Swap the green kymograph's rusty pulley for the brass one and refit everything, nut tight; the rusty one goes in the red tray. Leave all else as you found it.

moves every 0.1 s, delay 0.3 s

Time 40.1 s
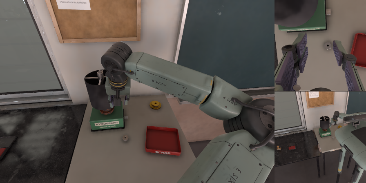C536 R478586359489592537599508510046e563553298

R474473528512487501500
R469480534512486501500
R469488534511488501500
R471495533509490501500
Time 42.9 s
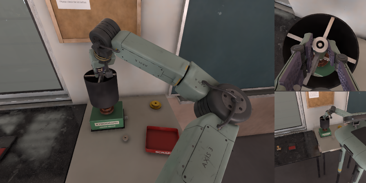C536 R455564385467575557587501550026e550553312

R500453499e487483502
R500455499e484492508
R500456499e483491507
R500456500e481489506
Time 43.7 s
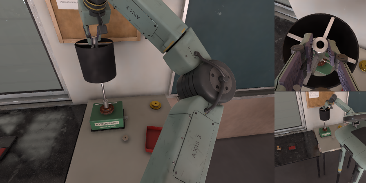C536 R455527385467575557587501550026e537539315

R498488471501506500500
R496499457500509501500
R495506451500510501500
R496512454500510500500
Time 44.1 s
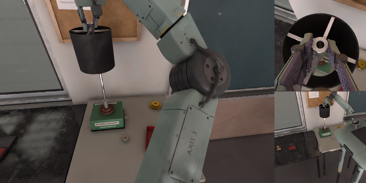C536 R454516381469575559588500547026e531533314

R496520460500511499500e508498492
R497528468500511499500e507501495
R497537474500511500500
R499542480500510500500
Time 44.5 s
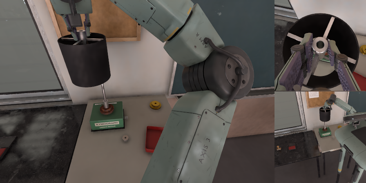C536 R453520361478574563595500533026e537529308

R500548482500510500500
R499548482499511500500
R499547482499511500500
R499546482500510500500
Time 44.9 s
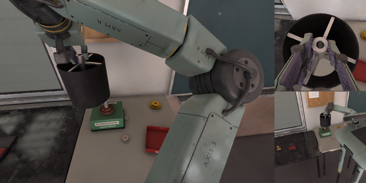C536 R451538351489574567599500516026e540530307

R499546483500510499500e492502508
R499546483499511499500e485512521
R498548482499511500500e482512521
R498546482500510500500e482503514
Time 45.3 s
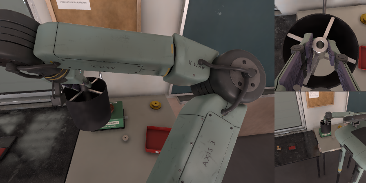C536 R451560343500574568600501500026e541531307

R499545482500510500500
R499546482499511500500
R499544484499510500500
R499540486500508500500
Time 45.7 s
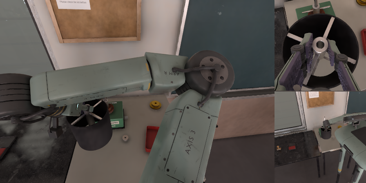C536 R450582336511574567599500484026e533534314

R499532490500504500500
R500523495
R500514498499501500500
R500506500
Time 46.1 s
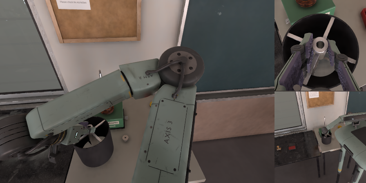C536 R450601330520574565595500470026e522534319

R500501500500500500500
R500502499500499500520
hold
R500501500500500500500
